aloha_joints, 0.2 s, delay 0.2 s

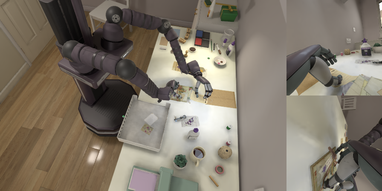R joints -4 77 4 92 -103 -33 -41, 603 157 12, 51 51 -69, -70 71 0, 68, tips 13 -16 139, 14 100 140, 6 35 80, -9 32 70, -22 31 62. L joints 45 90 33 64 -112 -41 49, 771 187 31, 35 -72 -60, -76 16 -63, 47, tips 15 -13 139, 21 -75 141, 4 -75 141, -12 -75 136, -28 -77 121. Torso joints 539. Camera 786 -651 1131, -28 48 -83, 86 52 0
[0.780, 1.570, 0.582, 1.121, -1.962, -0.715, 0.860, 0.41, 0.015, -0.013, 0.139, 0.021, -0.075, 0.141, 0.004, -0.075, 0.141, -0.012, -0.075, 0.136, -0.028, -0.077, 0.121, -0.062, 1.345, 0.073, 1.613, -1.793, -0.584, -0.710, 0.60, 0.013, -0.016, 0.139, 0.014, 0.100, 0.140, 0.006, 0.035, 0.080, -0.009, 0.032, 0.070, -0.022, 0.031, 0.062, 0.539]

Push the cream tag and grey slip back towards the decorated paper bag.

[0.816, 1.553, 0.591, 1.183, -1.999, -0.714, 0.851, 0.47, 0.014, -0.007, 0.140, 0.021, -0.075, 0.141, 0.004, -0.075, 0.141, -0.012, -0.075, 0.136, -0.028, -0.077, 0.121, -0.064, 1.351, 0.070, 1.607, -1.794, -0.582, -0.708, 0.60, 0.017, -0.016, 0.140, 0.016, 0.100, 0.141, 0.006, 0.035, 0.080, -0.009, 0.032, 0.070, -0.022, 0.031, 0.062, 0.538]
